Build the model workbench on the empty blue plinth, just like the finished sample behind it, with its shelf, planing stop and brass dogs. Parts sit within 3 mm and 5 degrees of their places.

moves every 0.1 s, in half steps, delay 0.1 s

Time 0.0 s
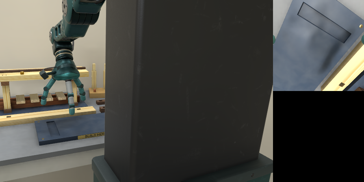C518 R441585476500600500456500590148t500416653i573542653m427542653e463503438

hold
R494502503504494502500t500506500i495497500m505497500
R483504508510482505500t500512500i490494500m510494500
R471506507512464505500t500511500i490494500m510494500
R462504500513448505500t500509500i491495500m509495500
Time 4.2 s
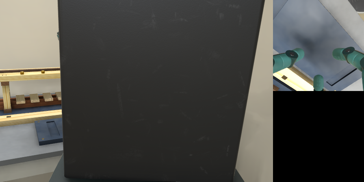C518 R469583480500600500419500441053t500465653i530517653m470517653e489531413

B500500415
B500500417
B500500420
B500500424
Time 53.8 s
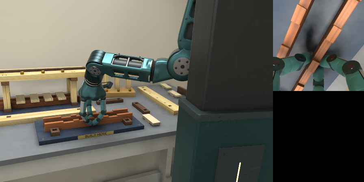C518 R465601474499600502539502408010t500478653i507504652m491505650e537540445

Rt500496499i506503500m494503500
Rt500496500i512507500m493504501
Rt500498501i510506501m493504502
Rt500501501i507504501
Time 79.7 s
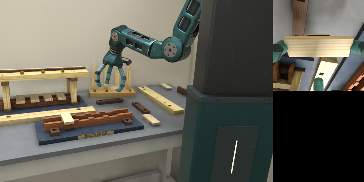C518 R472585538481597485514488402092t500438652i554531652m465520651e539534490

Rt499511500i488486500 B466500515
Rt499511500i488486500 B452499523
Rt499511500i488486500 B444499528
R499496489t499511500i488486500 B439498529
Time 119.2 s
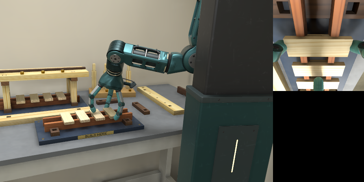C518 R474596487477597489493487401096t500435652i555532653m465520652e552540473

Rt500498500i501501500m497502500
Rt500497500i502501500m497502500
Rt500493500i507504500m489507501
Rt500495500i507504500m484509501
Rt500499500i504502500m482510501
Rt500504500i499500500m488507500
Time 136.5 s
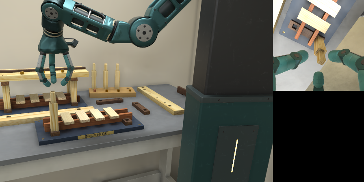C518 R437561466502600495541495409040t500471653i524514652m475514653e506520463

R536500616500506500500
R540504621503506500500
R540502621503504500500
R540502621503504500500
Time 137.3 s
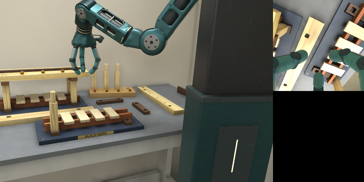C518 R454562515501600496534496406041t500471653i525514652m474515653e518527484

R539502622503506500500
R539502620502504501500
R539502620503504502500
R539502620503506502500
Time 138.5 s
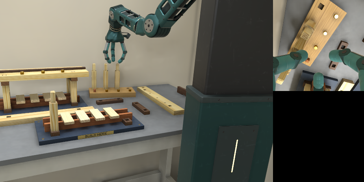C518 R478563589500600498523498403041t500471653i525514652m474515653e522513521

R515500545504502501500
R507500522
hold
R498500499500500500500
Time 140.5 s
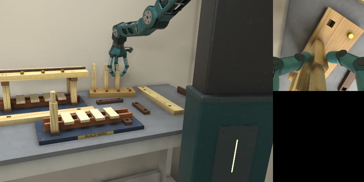C518 R480583595500600500522500402027t500479653i520511653m481511653e522508526

Rt500503499i496498499m504498498
Rt500506497i491495496m509495495
Rt500509495i486492492m514492491
Rt500509495i485492492m514492492
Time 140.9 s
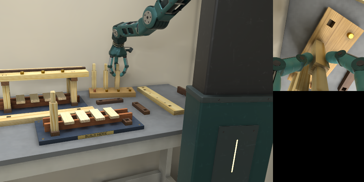C518 R480583594500600500522500402023t500482652i519511652m483510652e522508526

hold
hold
R498482499
R501464498m514493493
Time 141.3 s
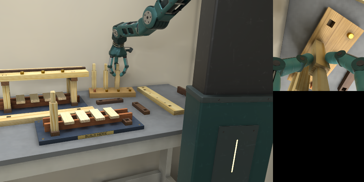C518 R480582594500600500522500402022t500482651i518511652m483510652e522509526

R505450493
R513446482
R528456456
R545468432
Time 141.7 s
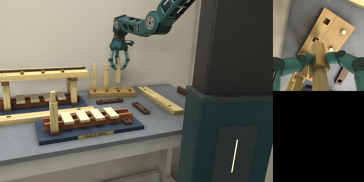C518 R482572590500600500522500402022t500482651i518511652m483510652e526516520

R559478412
R565478404t500507497i486493493m514493493
R568480399i486493493m514493493
R569482402i486493493m514494493
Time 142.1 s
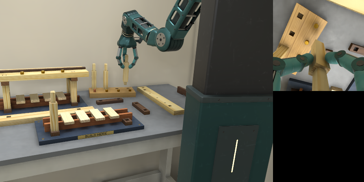C518 R495567571499600501522501403022t500482651i518511652m483510652e537531504

R562484411i486493493m514494493
R553486425i485493493m514494493
R537490443i485493493m515494493
R524496463i485493492m515494493
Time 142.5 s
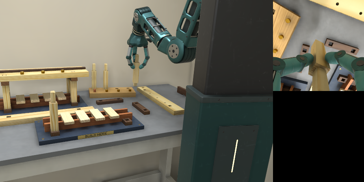C518 R506564555499600501522501403022t500482651i518511652m483510652e546537491

R511498484i485493492m515494493
Ri485493492m515494493
Ri486493493m515494493
Ri486494493m515494493
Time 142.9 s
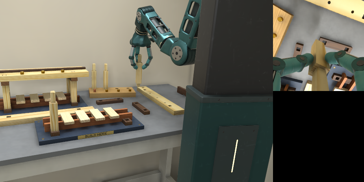C518 R507563553500600500522500402022t500482651i518511652m483510652e547537490

Ri485493493m515494493 B499500501
Ri485493493m515494493 B493500510
Ri485494493m515495493 B481500526
R499498494i485494493m515495493 B467499545
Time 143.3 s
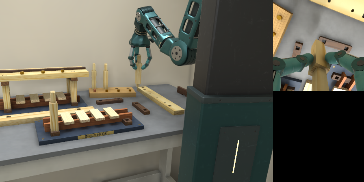C518 R505564549500600499525499403022t500482651i518511652m483510652e547537487

R498496489i485494493m515495493 B457498558
Ri485494493m515495493 B452497566
Ri485494493m515495493 B451497565
Ri485494493m515495493 B455498559
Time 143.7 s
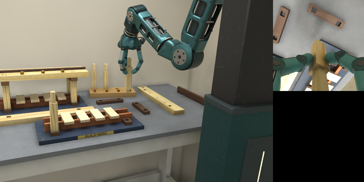C518 R493563516500600500542500409022t500482651i518511652m483510652e546537464

Ri485494493m515495493 B465498546
Ri485494493m515495493 B478499530
Ri485494493m515495493 B491500514
R498504507t500506498i484494493m516495493 B499500514
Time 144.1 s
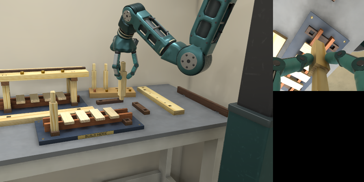C518 R490563499500600500551500414022t500482651i518511652m483510652e547537452

Ri484494493m516495493 B502500530
Ri484494493m516495493 B501500545
Ri484494492m516495493 B500500548
Ri484494492m516495493 B500500536
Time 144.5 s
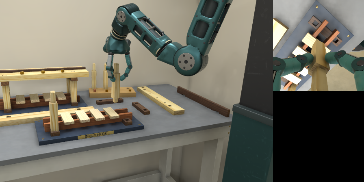C518 R482564491500600500560500420023t500482652i518511652m483510652e544537449

Ri484494492m516495493 B500500517
R502500503i485494493m516495493
Ri485494493m516495493
R500500504i485494492m516495492
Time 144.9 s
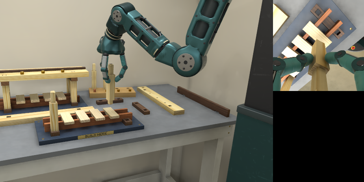C518 R480564488500600500562500422023t500482652i518511652m483510652e543537448

Ri484494492m516495492
Ri484494492m516495492
Ri485494493m515496493
Ri485495493m515496493
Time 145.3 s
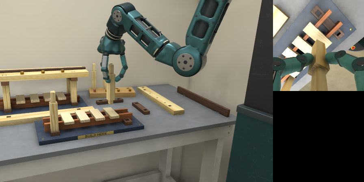C518 R480563488500600500562500421023t500482652i518511652m483510652e543537449

Ri485495493m516496493
Ri484494493m516496493
Ri484494493m516496493
R511504496500504500500i485494493m516496493
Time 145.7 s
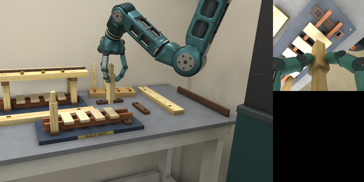C518 R480564488500600500562500421023t500482652i518511652m483510652e543537449

R528510493500512500500i484494492m516496492
R552520491500522500500i484494492m516496493
R574528488500530500500i484494492m516496493
R571534487498528501500i485495493m516496493
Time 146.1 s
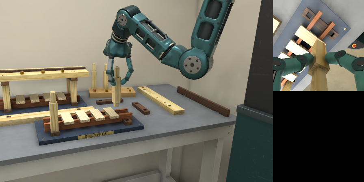C518 R490567486500600500550500414022t500482652i518511652m483510652e551539444

R550538490498520501500i485495493m516496493
R525536495499510498500i484495493m516496493
R508532498i484495493m516496493
R500522500i484495493m516496493
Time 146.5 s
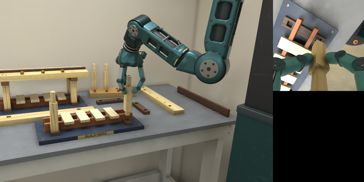C518 R497575485500600499542499409023t500482652i518511652m483510652e559540441

R498510501i484495493m516496493
Ri484495493m516496493
Ri484495493m516496493
Ri484495493m516496493
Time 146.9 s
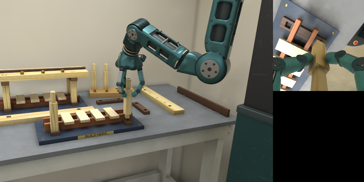C518 R497576485500600499542499409023t500482652i518511652m483510652e559540441

R500502500i484495493m516496493
R500508500501502502500t500506498i484495493m516496493
R500510500i484495493m516496493
R500506500i484495492m516496493
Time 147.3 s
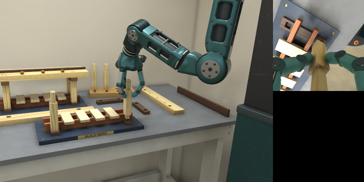C518 R497577485499600499541499409023t500482652i518511652m483510652e560540440

R500502500i484495492m516497493
R502502499i484495492m516497493
R500502500i484495493m516497493
R498502501i484495493m516497493
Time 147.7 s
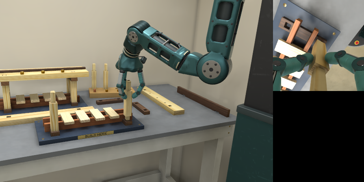C518 R497578485499600499541500409023t500482652i518511651m483510652e560540440

Ri484495493m516497493
R501502497i484495493m516497493
R502502499i484495493m516497493
Ri484495493m516497493
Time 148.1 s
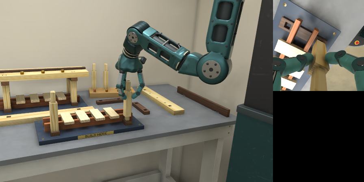C518 R497578485499600499541500409023t500482652i518511652m483510652e560540440

R501504502i484495492m516497493
R500508500i484495492m516497493
R500510500t500505497i484495492m516497493
R500512500i484495493m516497493
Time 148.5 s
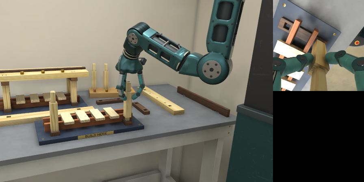C518 R497580485499600499541499409023t500482652i518511651m483510652e560540440

R500512500i484495493m516497493
R500510500i484495493m516497493
R500508500i484495493m516497493
R500508500i484495493m516497493
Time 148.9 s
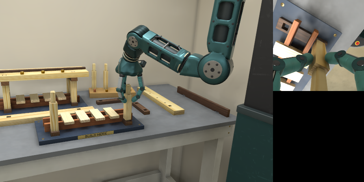C518 R497582485499600499541499409023t500482651i518511651m483510652e561540440

Ri484495493m516497493
R500502500i484495493m516497493
Rt500505498i484495493m516497493
Ri484495493m516497493
Ri485495493m514496493
Rt500502499i493498497m508499497
Rt500499500i500500501m500500501
Ri501500500m499500500
Rt500498500i501501500m499501500
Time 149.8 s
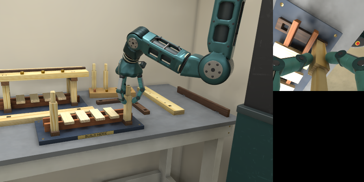C518 R497582485499600499541500409025t500481651i520511652m482511653e561540440

Rt500498500i502501499m498501499
Rt500497500i502501500m498501500
Ri502501500m498501500
Rt500497500m498501500
Rm498501500
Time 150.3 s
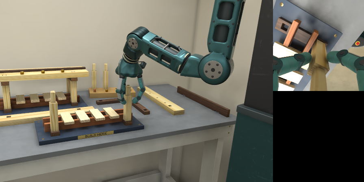C518 R497583485499600499541500409031t500478652i522513652m480512652e561540440

Rt500497500
Rt500498501
Ri500500501
hold
R500488500
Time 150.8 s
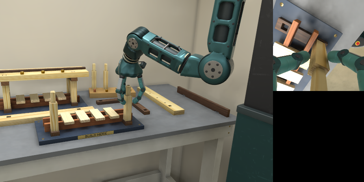C518 R497583485499600499541500409035t500474652i522513653m478513652e561540440

R500470500
R500444500
R500420500m499500500
R495416503t500497500i503502500m497502500
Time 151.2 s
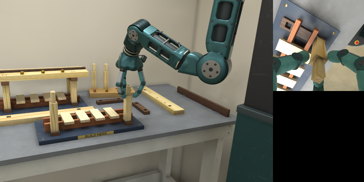C518 R497572485499600499541500409035t500474652i522513653m478513652e558540441

R486428508
R470456520t500497500
R449480536
R444498539
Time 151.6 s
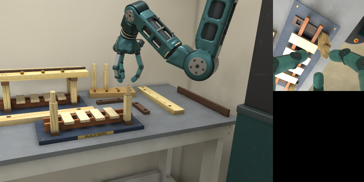C518 R489562490499600499541500409041t500471653i525515653m475514652e548538447

R454502533
R474502519
hold
R500500500
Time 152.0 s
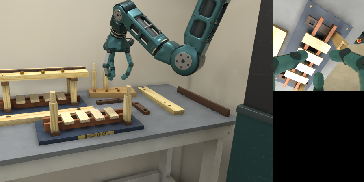C518 R484562494500600499541499409042t500471653i525515653m475514652e542537450

hold
hold
B505500497
B516500490
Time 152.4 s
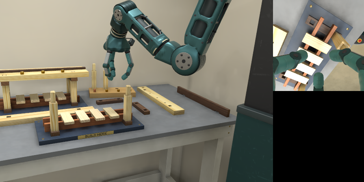C518 R484562494499600499541500409042t500471653i525515653m475514652e542537451

B532499480
B546499470
B555498465
B559498463
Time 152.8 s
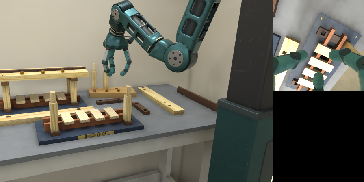C518 R481562514499600500534500406042t500471653i525515653m475514652e535537467

B558498463
B551498468
B539499475
B524500486
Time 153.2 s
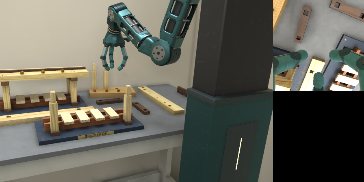C518 R478563542499600499525499403042t500471653i525515653m475514652e528537489

hold
hold
hold
hold
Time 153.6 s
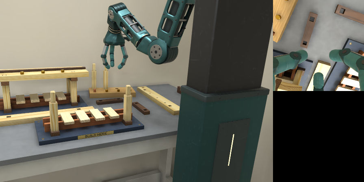C518 R478562544499600499524500403042t500471653i525515653m475514652e527537491

hold
hold
R490502516
R480500530
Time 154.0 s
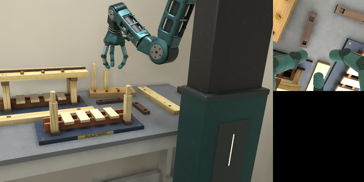C518 R478562545499600499524499403042t500471653i525515653m475514652e527537491

R464500551
R451500572
R441502591500502500500
R434504602
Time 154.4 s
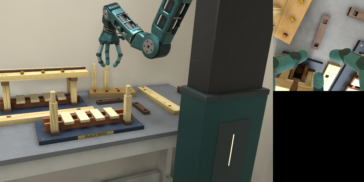C518 R467563562500600499523499403042t500471653i525515653m475514652e517531502

R431504605503502500500
R433500601
R440498590
R448500578501502502500
